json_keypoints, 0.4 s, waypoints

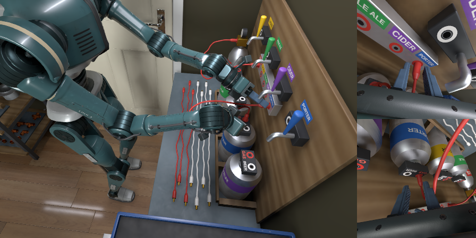R 624 -126 292, 52 53 -67, -72 70 0, 28. L 701 -85 352, 85 -31 -43, 0 -80 59, 28. Base. Camera 454 -582 839, -5 63 -78, 99 10 2
{"right": {"points": [561.8, -190.1, 372.0, 641.8, -143.0, 292.2, 607.0, -109.2, 292.1]}, "left": {"points": [598.8, -47.3, 402.7, 700.7, -104.4, 365.9, 700.6, -65.4, 337.1]}, "base": [0.0, 0.0, 0.000]}

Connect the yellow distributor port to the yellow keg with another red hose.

{"right": {"points": [475.4, -224.4, 444.3, 558.9, -198.9, 358.5, 520.4, -174.6, 342.0]}, "left": {"points": [445.9, -4.1, 416.8, 557.6, -44.5, 387.0, 552.5, -7.1, 356.7]}, "base": [0.2, 0.0, 0.000]}
